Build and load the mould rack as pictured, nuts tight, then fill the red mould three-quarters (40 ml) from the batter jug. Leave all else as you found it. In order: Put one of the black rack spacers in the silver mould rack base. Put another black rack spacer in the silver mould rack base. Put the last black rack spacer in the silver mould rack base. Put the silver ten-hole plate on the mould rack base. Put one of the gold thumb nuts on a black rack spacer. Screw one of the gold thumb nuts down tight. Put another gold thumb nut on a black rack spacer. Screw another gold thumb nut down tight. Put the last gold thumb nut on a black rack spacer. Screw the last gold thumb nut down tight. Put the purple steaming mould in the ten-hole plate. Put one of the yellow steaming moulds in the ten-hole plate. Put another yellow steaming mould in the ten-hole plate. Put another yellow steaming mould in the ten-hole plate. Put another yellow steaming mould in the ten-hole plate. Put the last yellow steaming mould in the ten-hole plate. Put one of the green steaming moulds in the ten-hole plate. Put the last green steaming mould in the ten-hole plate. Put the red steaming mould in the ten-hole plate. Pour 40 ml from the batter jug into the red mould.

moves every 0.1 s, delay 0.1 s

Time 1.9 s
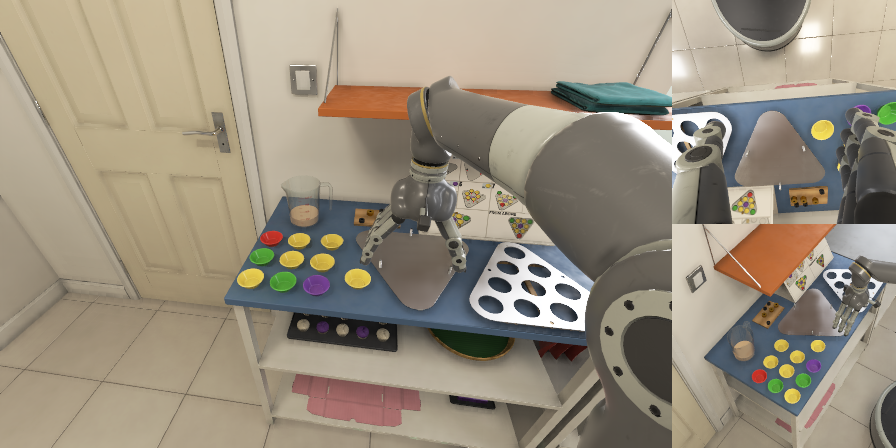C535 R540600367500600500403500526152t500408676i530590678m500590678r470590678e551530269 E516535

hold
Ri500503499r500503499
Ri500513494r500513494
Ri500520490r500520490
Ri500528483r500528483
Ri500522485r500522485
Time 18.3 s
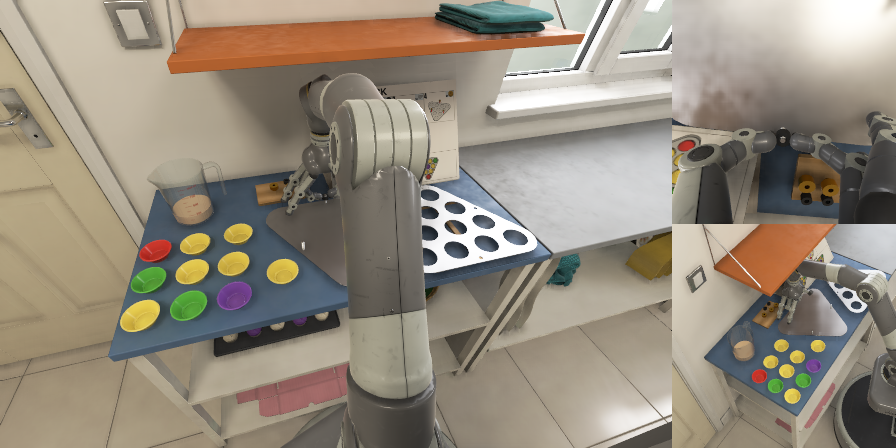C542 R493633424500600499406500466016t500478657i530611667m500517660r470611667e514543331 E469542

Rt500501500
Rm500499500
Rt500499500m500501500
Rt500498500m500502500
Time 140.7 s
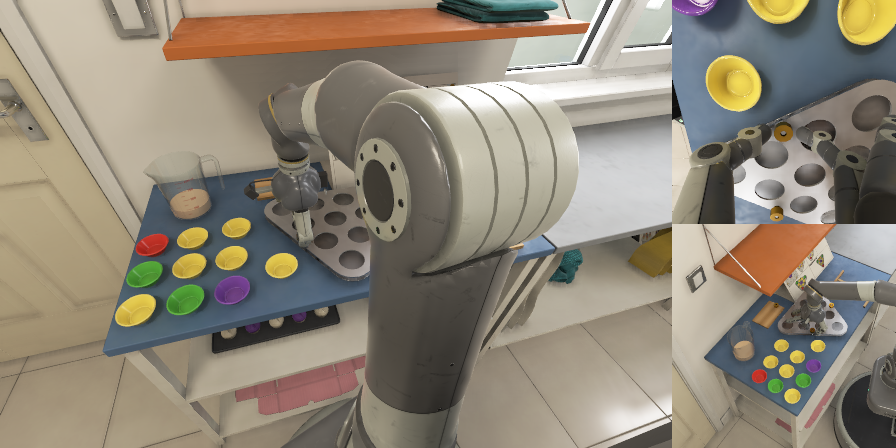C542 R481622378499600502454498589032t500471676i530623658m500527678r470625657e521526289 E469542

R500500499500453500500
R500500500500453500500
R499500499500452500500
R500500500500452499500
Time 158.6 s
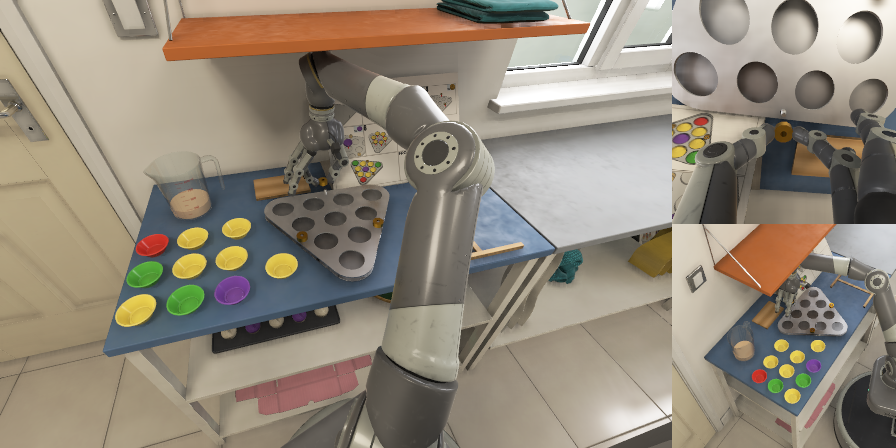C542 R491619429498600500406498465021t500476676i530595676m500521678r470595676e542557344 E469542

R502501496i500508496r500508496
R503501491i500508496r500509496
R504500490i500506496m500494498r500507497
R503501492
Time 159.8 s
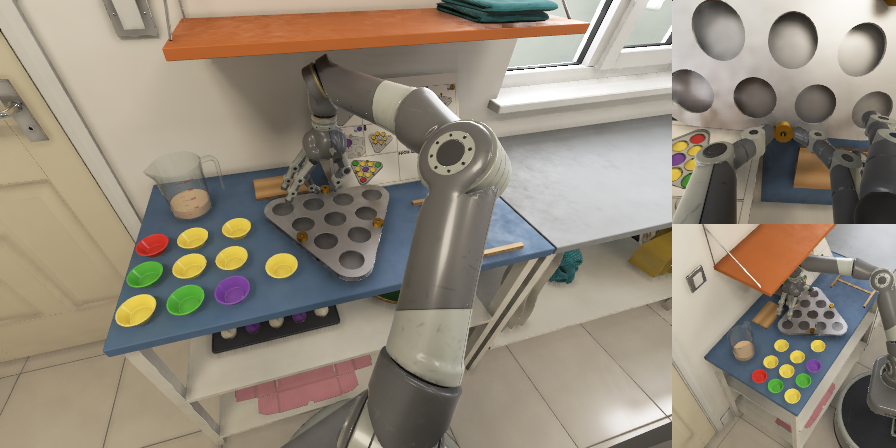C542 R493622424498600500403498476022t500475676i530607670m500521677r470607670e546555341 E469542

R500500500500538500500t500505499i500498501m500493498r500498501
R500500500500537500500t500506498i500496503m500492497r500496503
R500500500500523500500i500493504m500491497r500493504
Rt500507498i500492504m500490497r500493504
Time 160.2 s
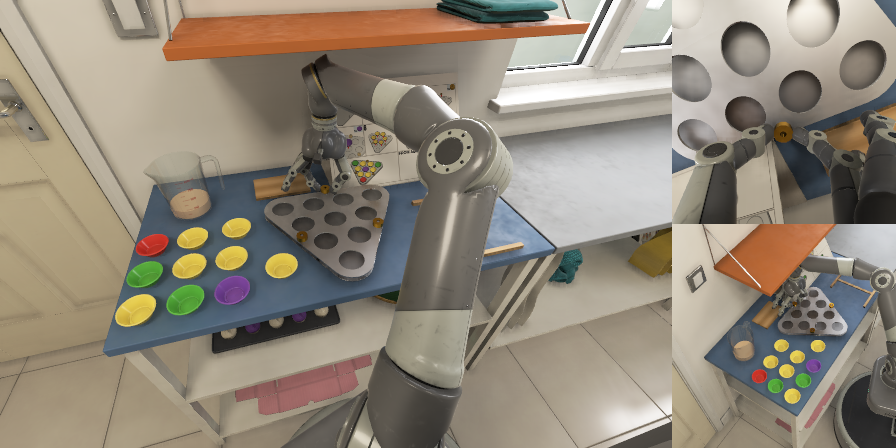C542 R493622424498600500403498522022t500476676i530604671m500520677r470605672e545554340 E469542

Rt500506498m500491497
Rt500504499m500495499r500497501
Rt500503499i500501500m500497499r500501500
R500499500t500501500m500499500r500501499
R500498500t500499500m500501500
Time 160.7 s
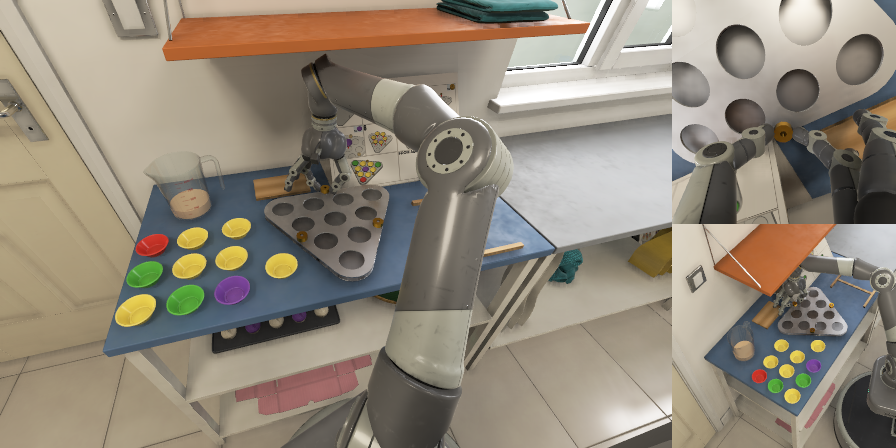C542 R493622424498600501403498524023t500475676i530599674m500521678r470600674e545554339 E469542

Rt500498500m500502500
R500499500500497500500t500497500m500503500e504504502
R500499499500481500500t500497500e507507504
R500500500500462500500
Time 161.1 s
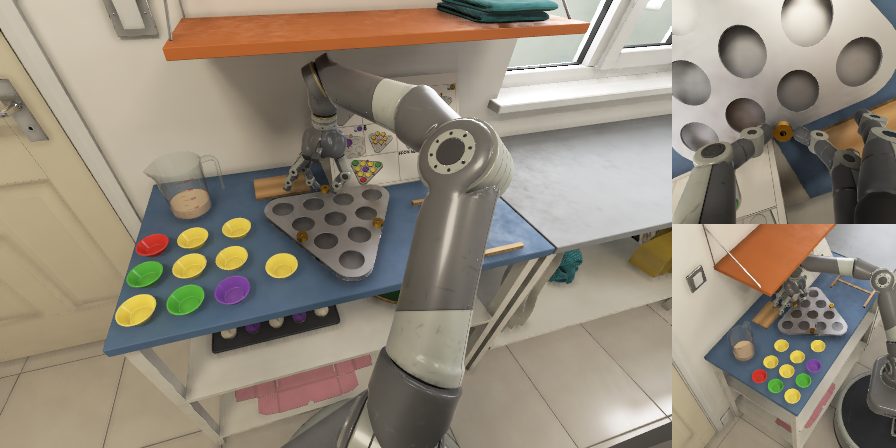C542 R493621424498600501402498519027t500473676i530599674m500523678r470599674e546554340 E469542

R500500500500454500500i500510494m500502500r500510495
R500500500500453500500i500516490m500502500r500518489e503505504
R501500499500453500500i500516490m500502500r500519488
R501501500500453500500i500514490r500514489
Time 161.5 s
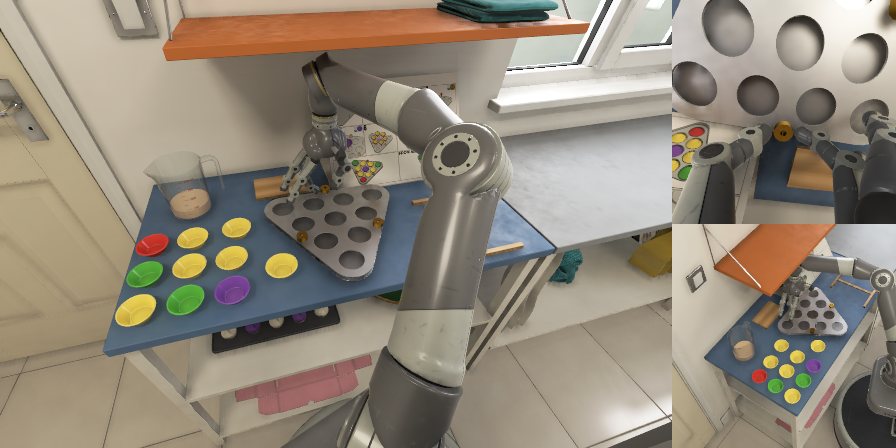C542 R493622424498600499417498444031t500471676i530613666m500526678r470615665e548557342 E469542

R499501500500462500500t500506499i500512491m500495500r500510492e500504504
R499501500500480499500m500495500
hold
Rt500502499i500501499m500498499
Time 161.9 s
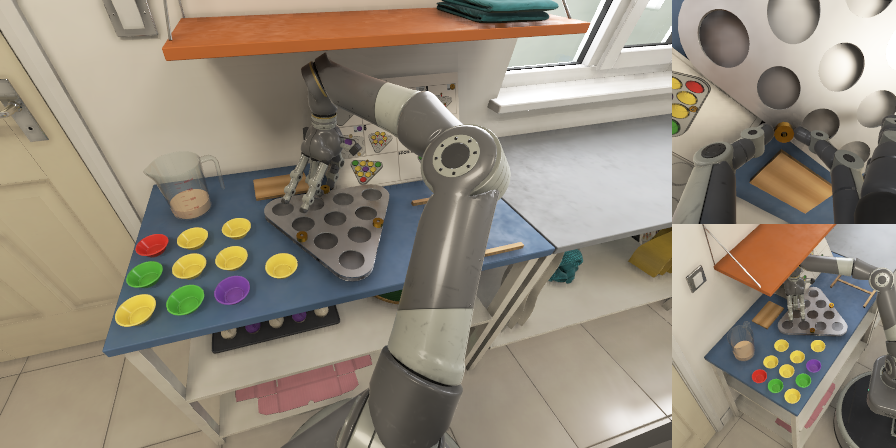C542 R493622424499600499443498418024t500475676i530624657m500523678r470625657e548558343 E469542

R500500500500511500500t500504499i500498502m500494498r500497502e496495496
R500500500500532500500t500507498i500493506m500490497r500493506e484482488
R500500499500547500500t500507498i500493506m500489497r500492506e473474482
R500499500500550500500t500507498i500492506r500492506e471475482
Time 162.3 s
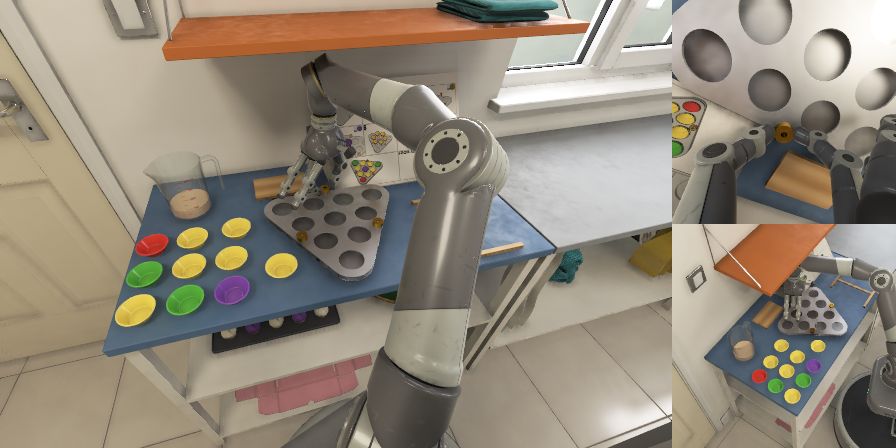C542 R493622424499600499414498449021t500476676i530619662m500521677r470619662e541551338 E469542

R500499500500550500500t500508498i500492506m500490497r500492506
R500499500501550500500i500492506r500492505
R500499500501543501500t500505499i500496503m500494498r500496503
R500498500500523501500t500501500i500502498m500498500r500503498
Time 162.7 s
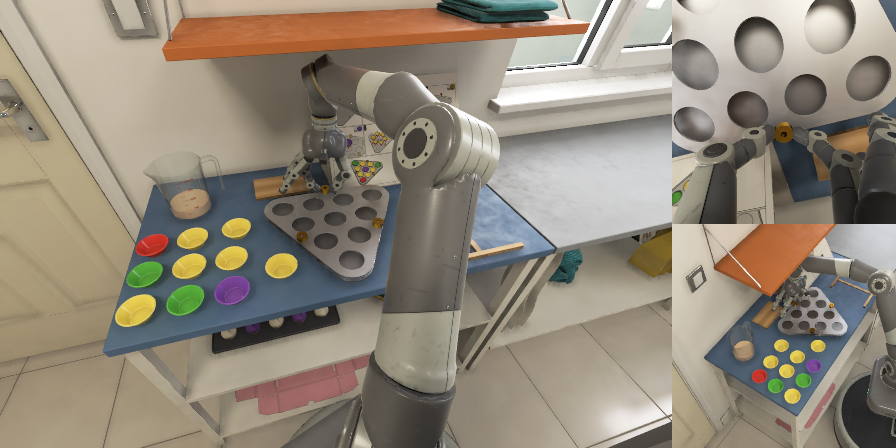C542 R493622424498600500401498512021t500476676i530612668m500521678r470611668e535547335 E469542

R500499500500507500500t500499500i500505496m500501500r500506496
R500499500t500498500m500502500
R500499500500494500500t500496499m500504499
R500500500500474500500
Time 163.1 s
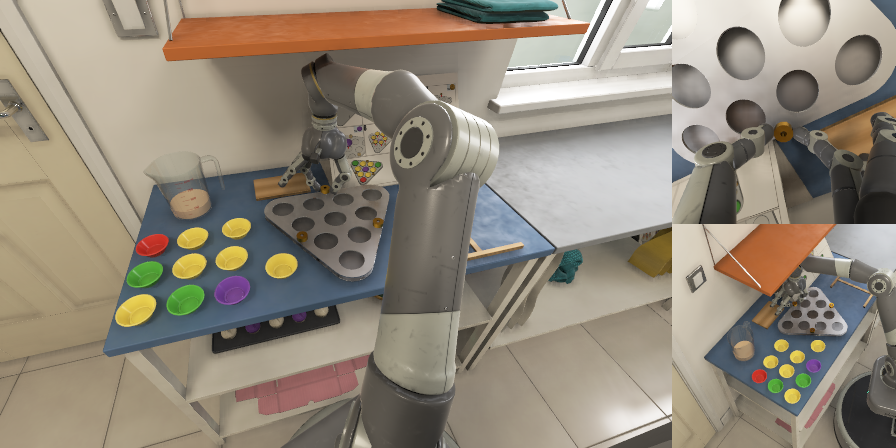C542 R493622424498600500402498522026t500474676i530615665m500523678r470616664e535546334 E469542

R500500500500457500500
R500500500500451500500t500499500i500505496m500502500r500504497e510508506
R500500500500451500500i500507495r500506495
R501500500500451500500i500507494m500501501r500507494
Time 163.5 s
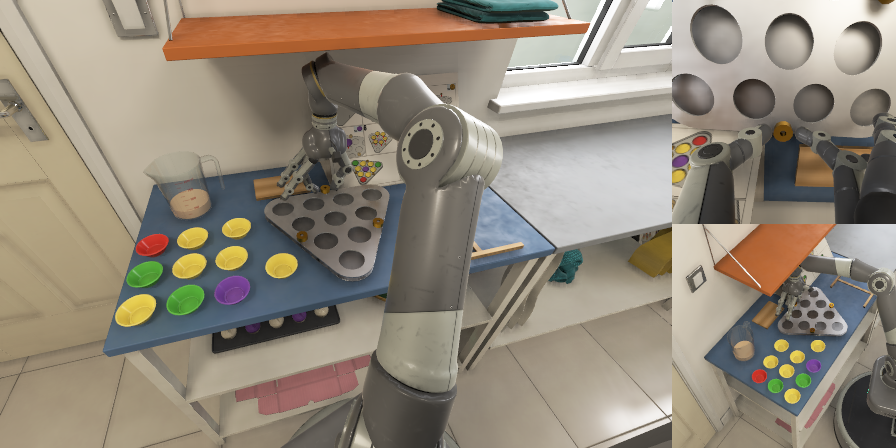C542 R493621424498600499412498453031t500472675i530619662m500526677r470619662e538548336 E469542

R500500499500453500500t500502501i500505495m500498501r500506495e512510508
R500501500500469500500t500504500i500503497m500496500
Rt500505500m500495500e506505504
Rt500502500m500499500
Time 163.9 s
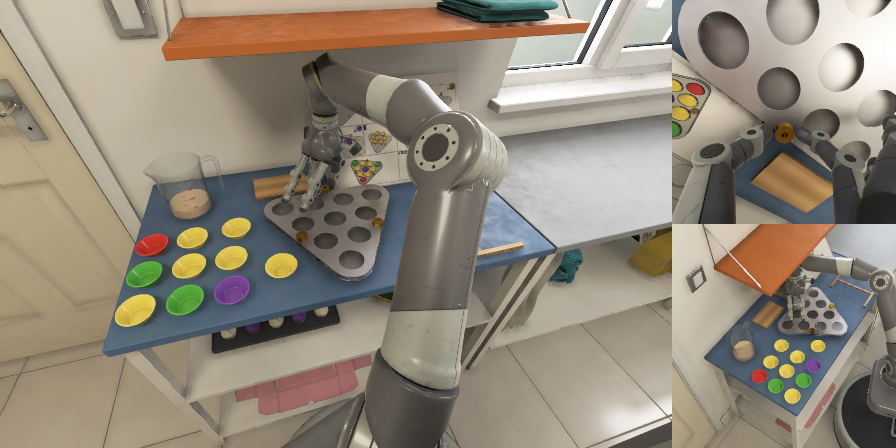C542 R493622424498600499442498418026t500474676i530624657m500524678r470625657e542551338 E469542

R500500499500503499500t500503499i500499501m500495499r500498502
R500501499500520499500t500505498i500495505m500491497r500493506e487491493
R500500500500539500500t500507498i500493506m500488496r500493506e480486489
R500499500500548500500t500507498i500492506m500490497r500492506
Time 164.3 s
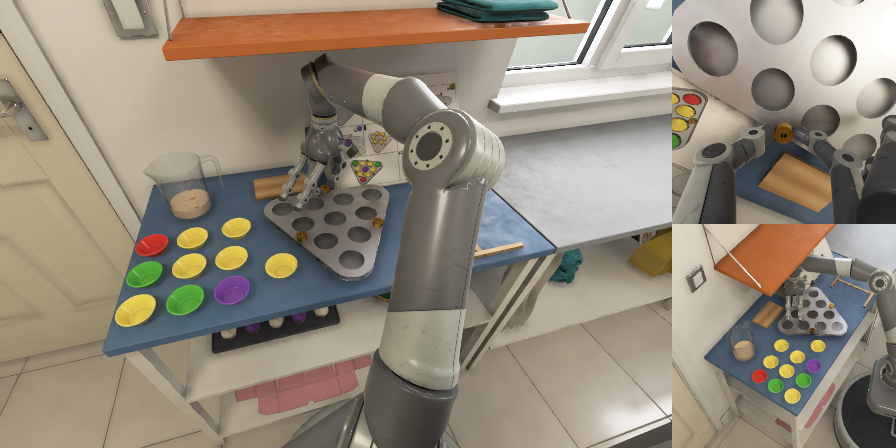C542 R493622424499600499420498439022t500476675i530621660m500521677r470620661e537548336 E469542

R500499501500549500500t500508498i500492506r500492506
R500499501500549500500i500492506m500490497r500492506
R500499500501549500500t500507498i500493505r500493505
R500499500501536500500t500503499i500498501m500495499r500499501
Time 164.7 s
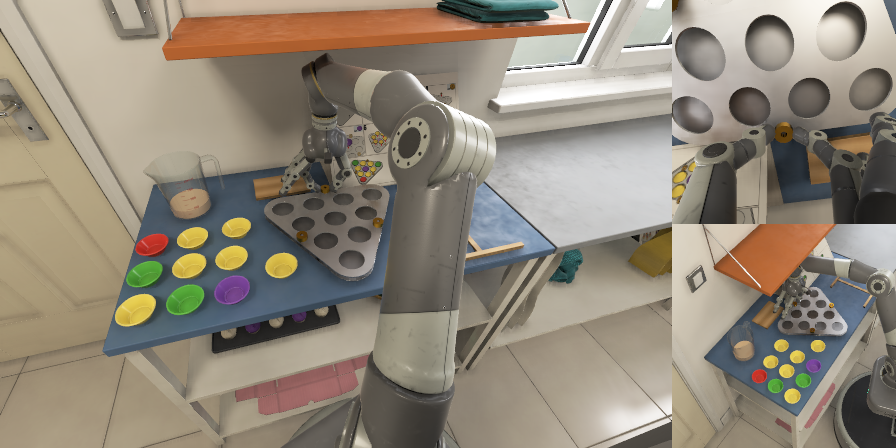C542 R493622424498600500400498501021t500476675i530612667m500521678r470612667e534546334 E469542

R500498501500516500500t500499500i500504497m500500499r500504497
Rt500498500i500506496m500502500r500505496
Rt500497500m500503500
R500500499500487500500t500497500m500503500
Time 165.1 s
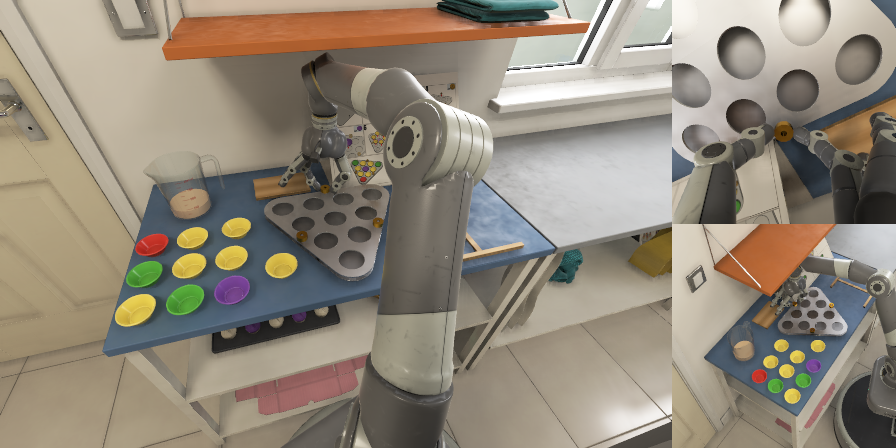C542 R493621424498600500403498525026t500474676i530616664m500523678r470614665e532545333 E469542

R500500499500466500500e509503503
R500500500500453500500i500504497m500502500r500505497
R501500500500451500500t500499500i500506495m500502500r500507495
R500501499500451500500t500499500i500507494r500507494
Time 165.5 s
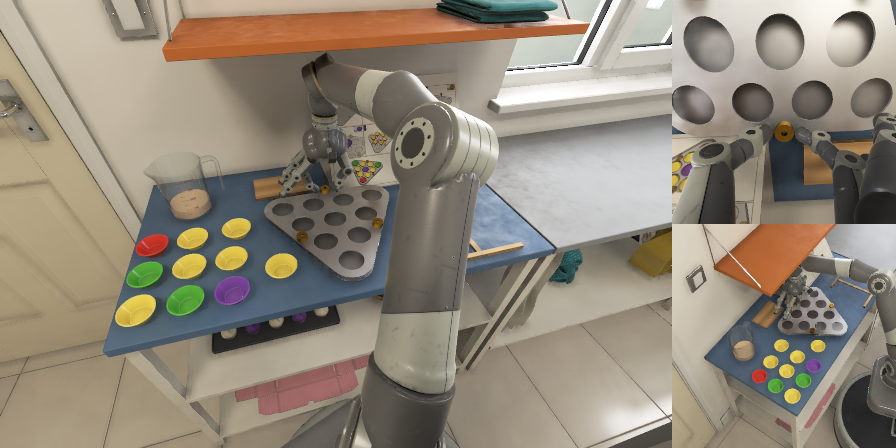C542 R493622424498600499407498464030t500472676i530619662m500526678r470620661e536547335 E469542

R500500499500450500500r500504496e515512509
R500500500500458500500t500505500i500504497m500496500r500504496e521517512
R501501501500478500500
Rm500496500
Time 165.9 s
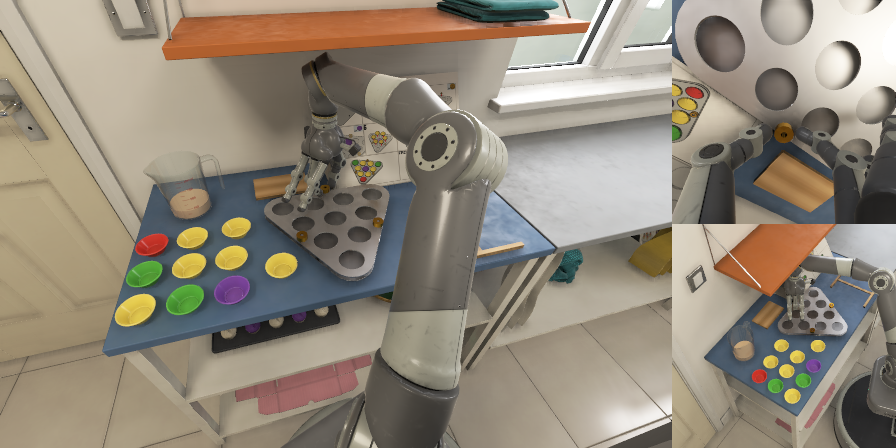C542 R493622424499600499442498418026t500474676i530625657m500524678r470620661e541551338 E469542

Rt500501500m500499500
R500501500500509500500t500503499i500498502m500496499r500503497
R500501500500528500500t500506498i500494505m500491497r500499501e485489492
R500500500500544500500t500507497i500492506m500489496r500495504
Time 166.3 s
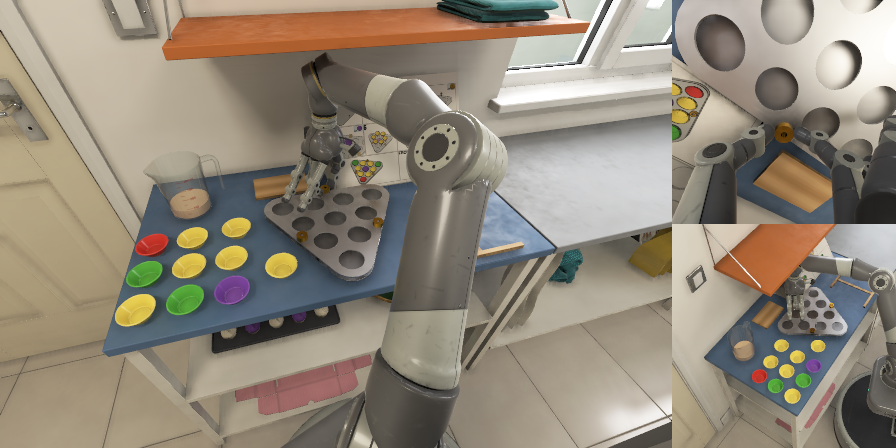C542 R493622424499600499434498425024t500476676i530624658m500522678r470620661e541551338 E469542

R499498500500549500500i500492506r500493506
R500499500500549501500t500508498i500492506m500490497r500492506
R500499500500550500500i500492505r500493505
R500498500500546500500t500505499i500495503m500492498r500497502
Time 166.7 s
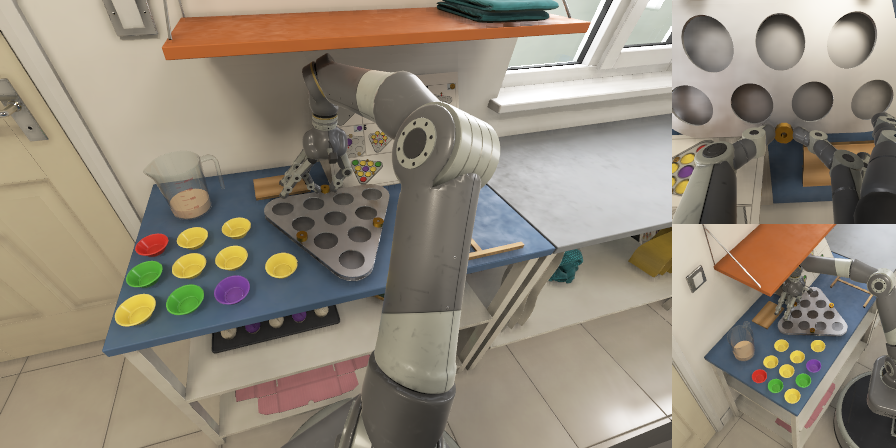C542 R493622424498600500400498500021t500477676i530613666m500521677r470610669e534546334 E469542

R500498501500528500500t500502499i500502499m500497499r500504497
Rt500499500i500506496m500501500r500507495
R500499501501501500500t500498500m500502500
R501499500501497500500t500497499m500503499
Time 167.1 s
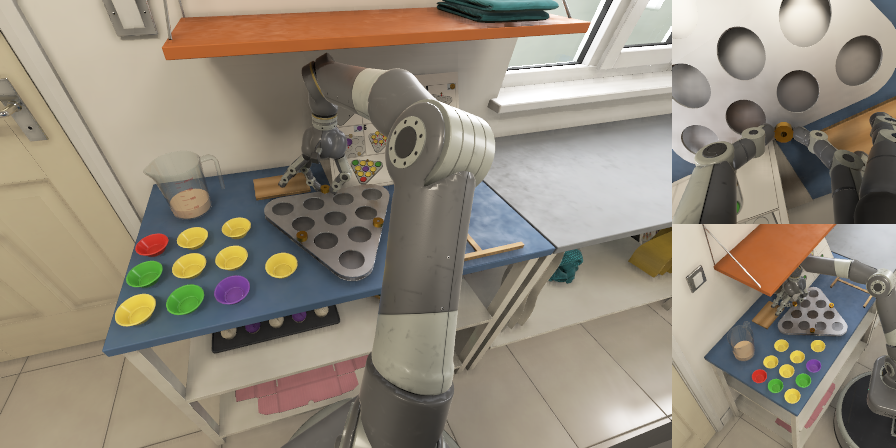C542 R493622424498600501403498525025t500475676i530615665m500523678r470611668e533545333 E469542

R500499499500479500500
R500500499499460500500m500502500r500503498
R500500500500451500500t500498500i500503498r500506496
R500500500500450500500i500506496m500502501r500507495e509506506
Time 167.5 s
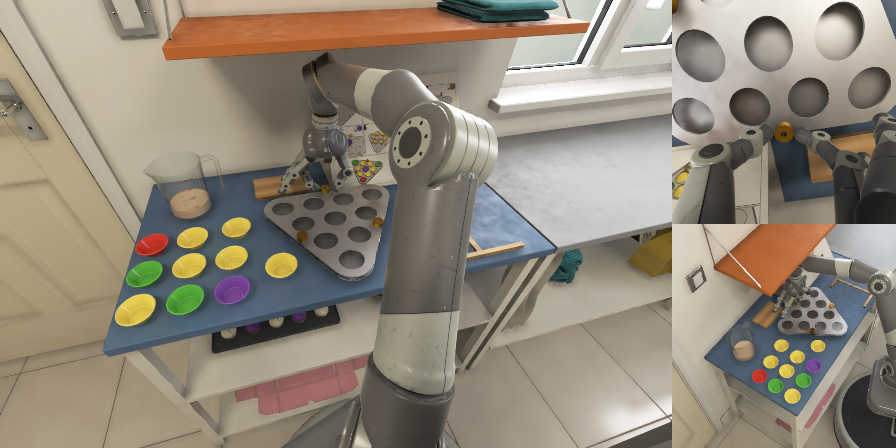C542 R493621424498600500403498474029t500473675i530616663m500525677r470614666e535546334 E469542

R500501499500451500500i500507495r500506495e511508508
R500502500500452500500t500500501i500506495m500500501r500508493e518514511
R500500500500466500500t500504501i500503497m500496501e518514511
R501500501500486500500
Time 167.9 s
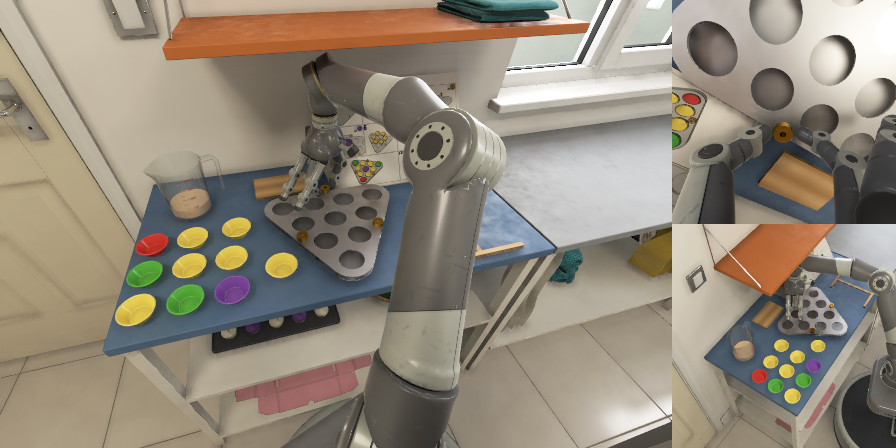C542 R493622424498600499440498420030t500472676i530624658m500525678r470623659e542551338 E469542

Rt500505500m500495500
R500501499500500499500t500503499i500501499m500495498
Rt500505498i500499500m500492497r500496503
Rt500507497i500496504m500488495r500493506
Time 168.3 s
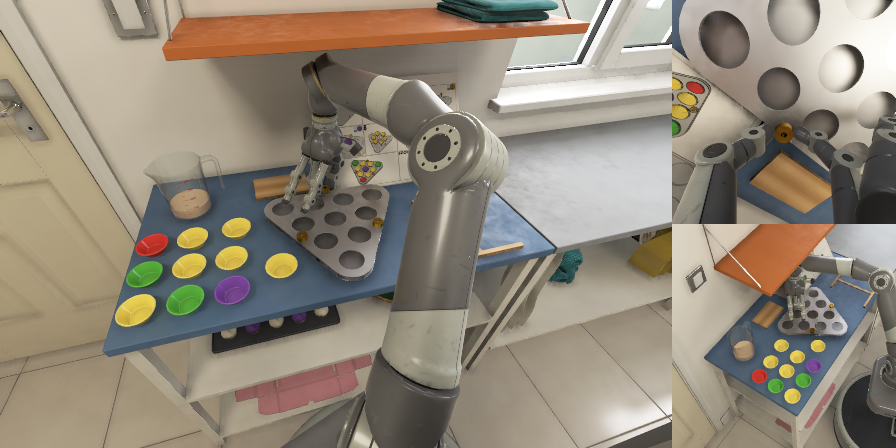C542 R493622424499600499443498418023t500475676i530621660m500522678r470624657e542551338 E469542

R500500500500501500500i500493506m500489496r500493506
R500500500500515500500t500507498i500493505r500492506e491493495
R500500500500536500500i500493505m500489497r500492506e477484488
R499499500500547500500i500493505r500492506e475484487
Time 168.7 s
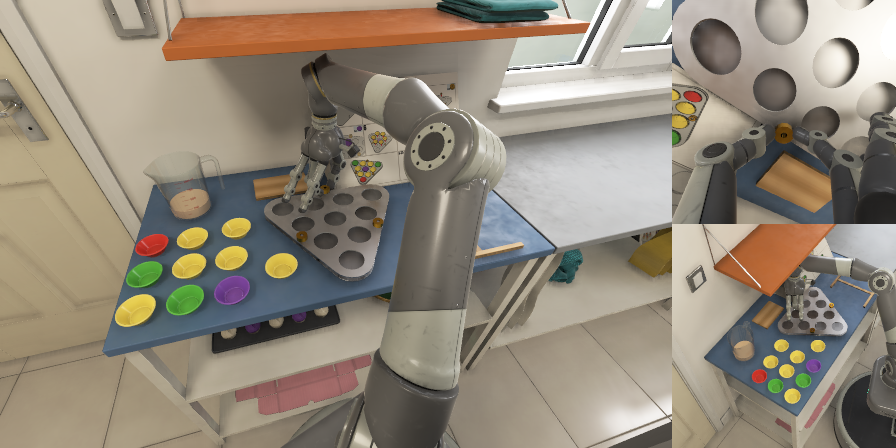C542 R493622424499600499423498436021t500476675i530612667m500521677r470614666e537548336 E469542

R500499500500550500500i500493504r500492505
R500499501500550500500r500492505
R500499501501549500500
R500499501501540500500t500504499i500501500m500494498r500499501
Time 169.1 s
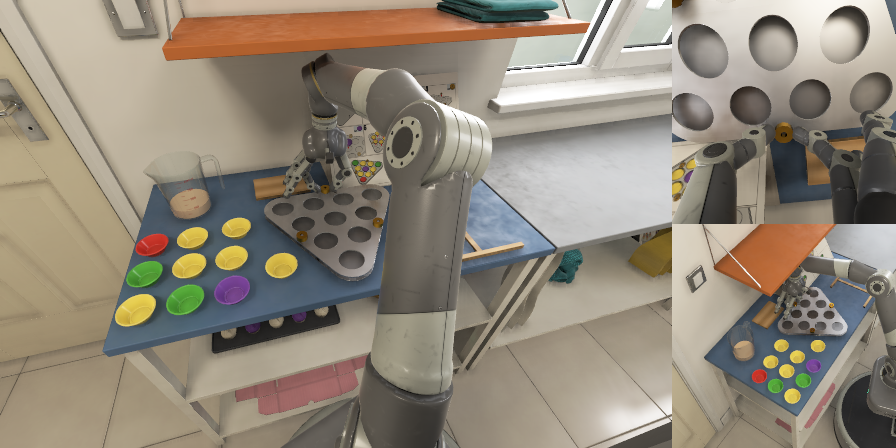C542 R493622424498600499400498498021t500476676i530605672m500521678r470606671e532545334 E469542

R501499500500520500500t500501500i500502499m500499500r500503498
Rt500499500i500502499m500501500r500504498
Rt500497500m500502500r500503498
R500499500500490500500t500496500m500503500
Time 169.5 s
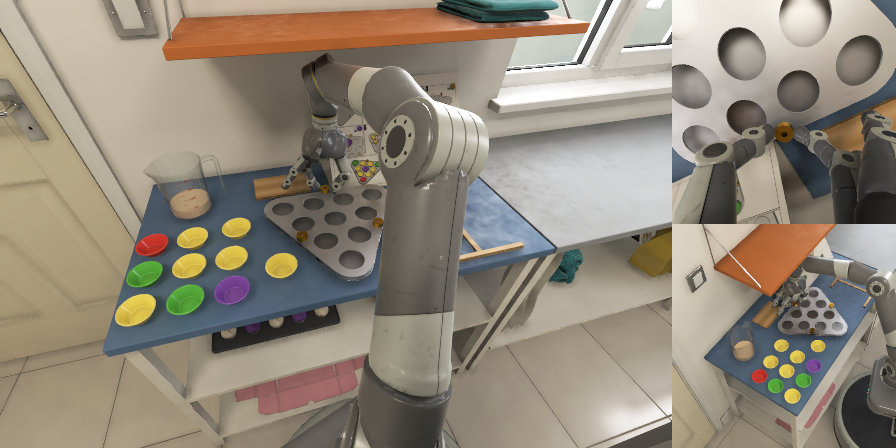C542 R493622424498600500403498525025t500475676i530607671m500523678r470609670e530544332 E469542

R500499500500471500500t500496500
R500500500500456500500t500498500m500502500
R500501500500450500500i500505497m500502500r500505497e510505505
R500501500500450500500t500499500i500511492r500510493
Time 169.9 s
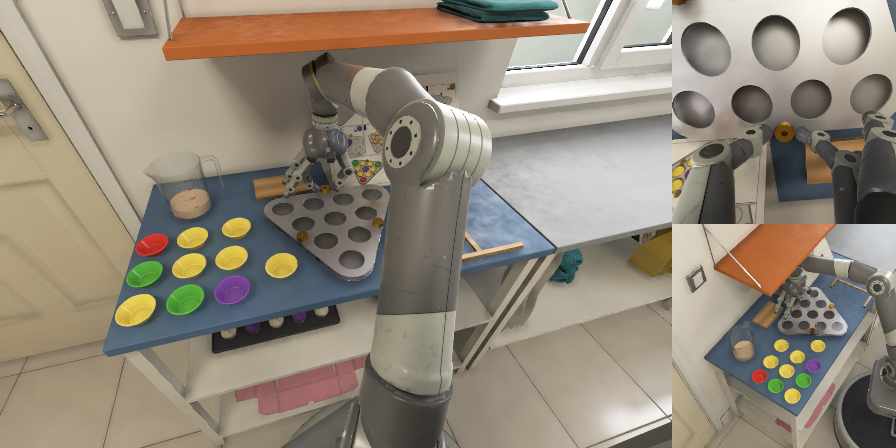C542 R493622424498600499406498467031t500472676i530609670m500526678r470610669e533546334 E469542

R500500500500451500500i500510492r500511491
R499500499500455500500t500505500i500512490m500494500r500511491e510507506
R500501500500474500500
R501501500500492500500
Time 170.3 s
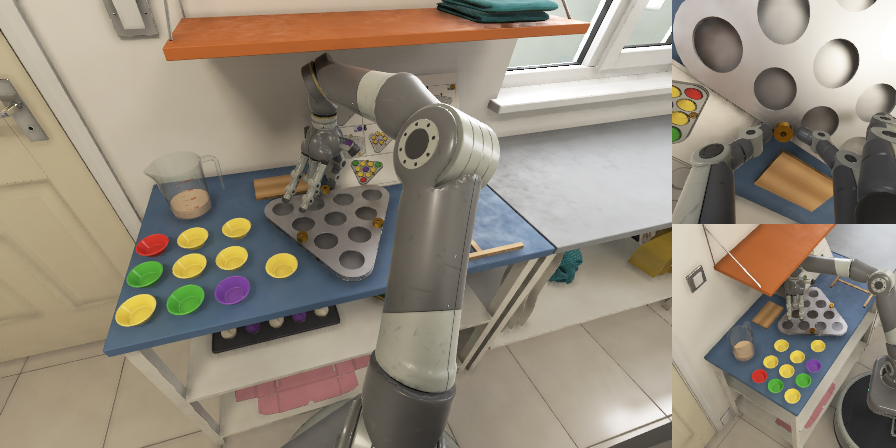C542 R493622424499600499441498419026t500474676i530621661m500523679r470621661e537548336 E469542

Rt500501500m500497499
R500500500500506500500t500503498i500499501m500493497r500499500
R500500500500524500500t500506497i500494505m500489495r500495504
R500500500500541500500t500507498i500490508m500489496r500491507
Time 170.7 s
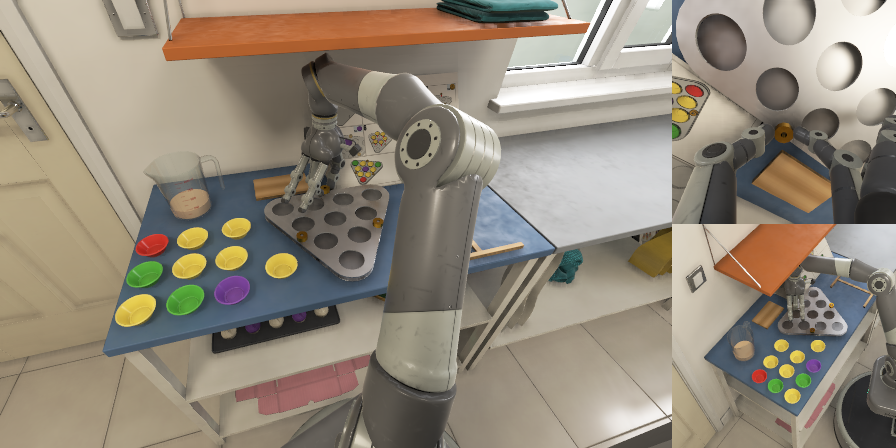C542 R493622424499600499430498429022t500476675i530622659m500521678r470619662e536547335 E469542

R500499500500549500500t500507498m500489496r500492506
R500499501500550500500i500492506r500495504e495496496
R500499501500549500500i500492505r500498501
R500499501500548500500t500506498m500491497
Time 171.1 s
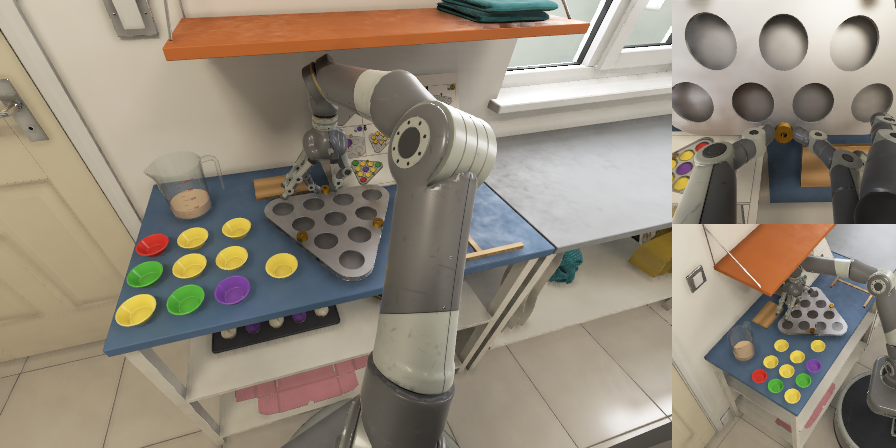C542 R493622424498600500400498496021t500477675i530612667m500521678r470609670e533545334 E469542

R500499500500532500500t500502499i500501500m500496499
R501499500500512501500t500499500i500506496m500501500
Rt500498500m500502500
R500499500501499500500t500497500i500503498m500503500
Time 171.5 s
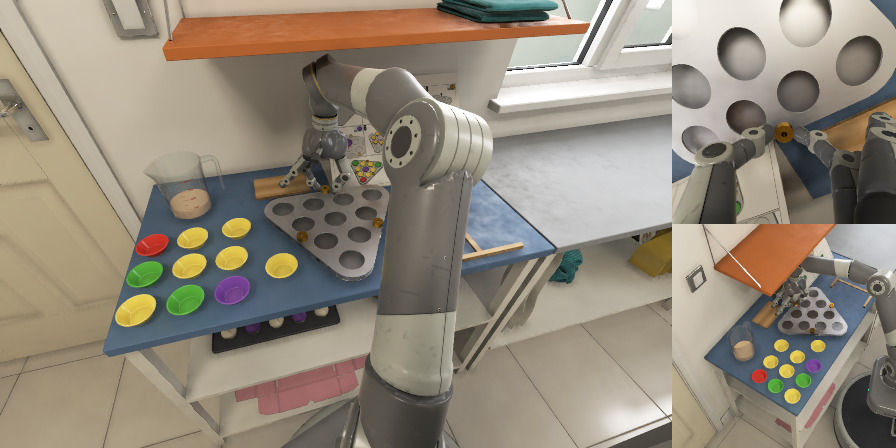C542 R493622424498600500403498525025t500475675i530612668m500524678r470609669e532544333 E469542

R499499500501483500500t500496500
R500499500500462500500t500497500i500505496
R501500500500452499500i500505496m500502500r500506496e509507507
R500501500500451499500t500499500i500505496r500512492
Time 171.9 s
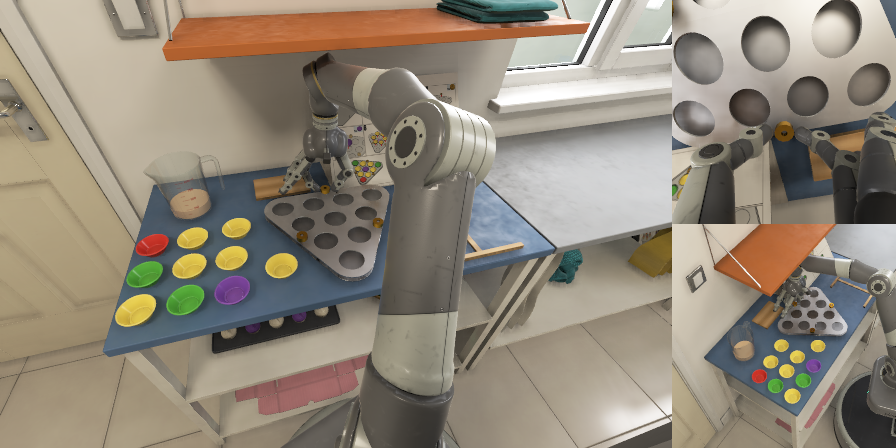C542 R493622424498600500402498478030t500472675i530613667m500525678r470610669e534546334 E469542

R500500500500451500500i500505496r500513490
R500500499499450500500t500499500i500505496r500509492e513509508
R500501499500461500500t500504500i500510492m500495500r500506495e517512510
R500501500500482500500
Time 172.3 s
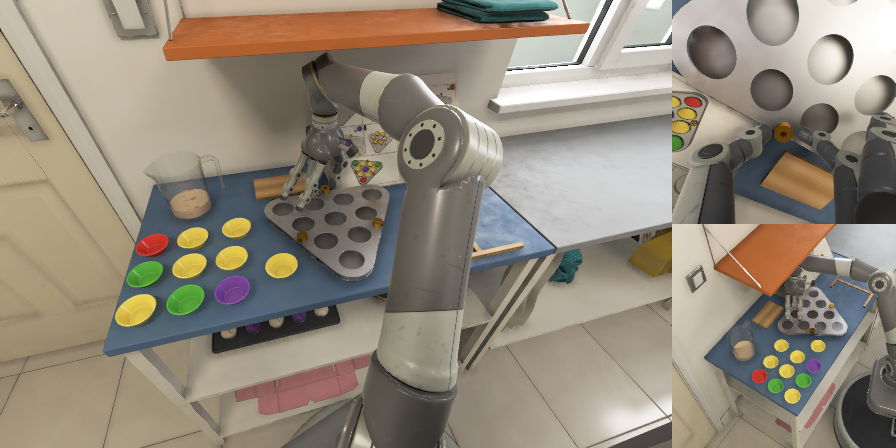C542 R493622424499600499439498420031t500472675i530617664m500526678r470620661e540549337 E469542

Rm500495500
R499500500t500504500m500497500
R500501500500513500500t500502500i500502498m500496499r500501499e493495497
R500501500500533500500t500504499i500498501m500492497r500498502e482488491
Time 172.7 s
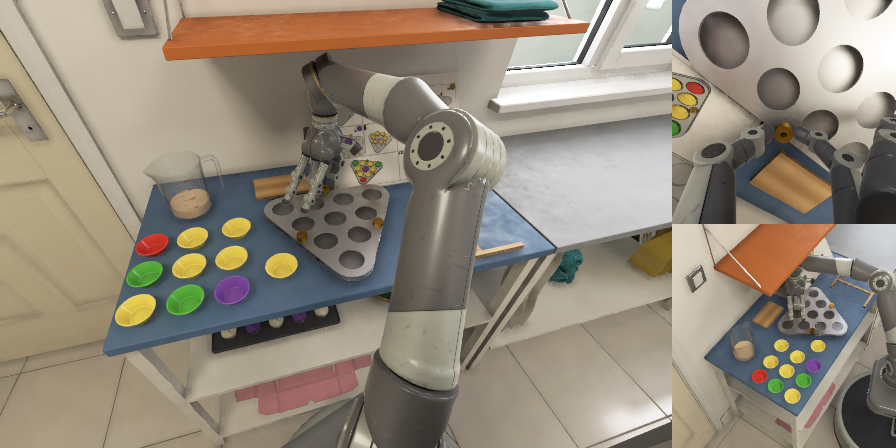C542 R493622424499600499436498423024t500475676i530622659m500522678r470623659e539549337 E469542

R499500500500545500500t500505498i500493505m500489496r500493506
R500499500500549500500t500506498i500492506m500489496r500491507
R501499501500549500500t500508498i500494504m500489497r500490507
R501499501500549500500t500507498i500498502r500492505
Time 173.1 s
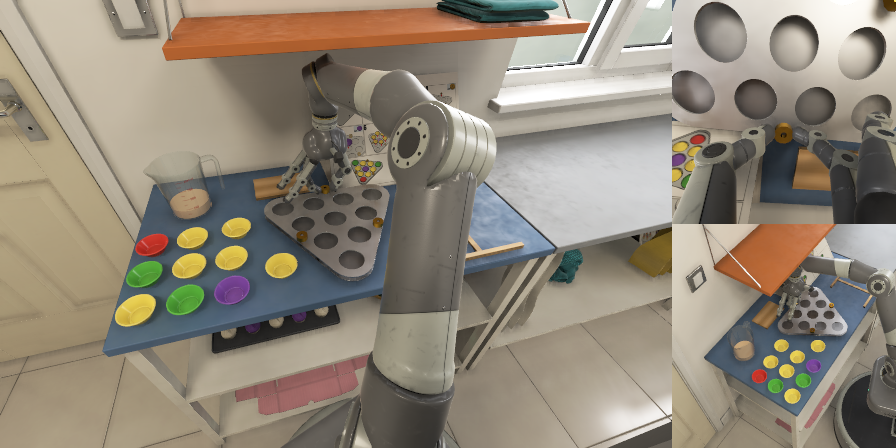C542 R493622424498600499403498475022t500476675i530610669m500521678r470615665e534546334 E469542

R501499501501543500500t500504499m500493498r500498502
R501498500501524500500t500501499i500504497m500498499r500503498
R501498500500507500500t500498500m500501500r500505497
Rt500497500i500501500m500502500
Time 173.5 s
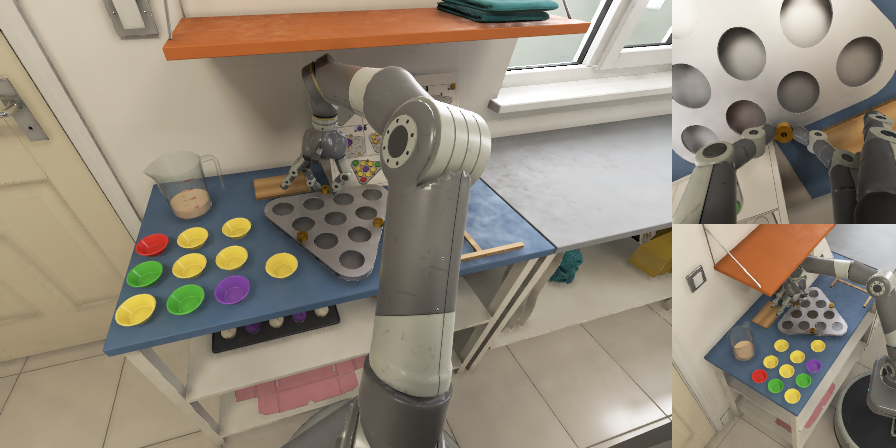C542 R493622424498600501403498525024t500476675i530610669m500523678r470613667e531544332 E469542

R500499500500494500500t500496500i500501499m500503499
R500500500500475500500t500497500
R500500500500457500500
R500500500500451500500t500499500i500508494r500503497
